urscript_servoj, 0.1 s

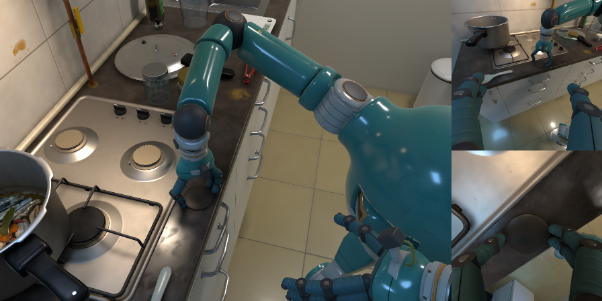R joints 131 94 -99 121 -75 81 43, 435 -298 16, 0 0 -100, -99 -13 0, 68, tips 0 -43 146, 12 42 146, -12 43 146. L joints 84 55 -1 137 -87 82 -66, 391 46 237, 34 -82 -46, -93 -37 -3, 126, tips 0 75 145, 12 -74 147, -12 -74 147. Torso joints 383. Camera 648 217 743, -34 -60 -72, -87 49 0
servoj([2.2810, 1.6389, -1.7320, 2.1032, -1.3020, 1.4159, 0.7550]) # right
rq_move(117) # right
set_thumb([0.000, -0.043, 0.146]) # right
set_index([0.012, 0.042, 0.146]) # right
set_middle([-0.012, 0.043, 0.146]) # right
servoj([1.4656, 0.9664, -0.0122, 2.3901, -1.5256, 1.4351, -1.1557]) # left
rq_move(0) # left
set_thumb([0.000, 0.075, 0.145]) # left
set_index([0.012, -0.074, 0.147]) # left
set_middle([-0.012, -0.074, 0.147]) # left
set_torso([0.383])

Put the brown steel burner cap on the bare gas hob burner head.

servoj([2.2917, 1.6159, -1.7451, 2.1112, -1.3011, 1.3940, 0.9312]) # right
rq_move(125) # right
set_thumb([0.000, -0.041, 0.146]) # right
set_index([0.012, 0.040, 0.147]) # right
set_middle([-0.012, 0.040, 0.147]) # right
servoj([1.4648, 0.9658, -0.0131, 2.3891, -1.5264, 1.4348, -1.1570]) # left
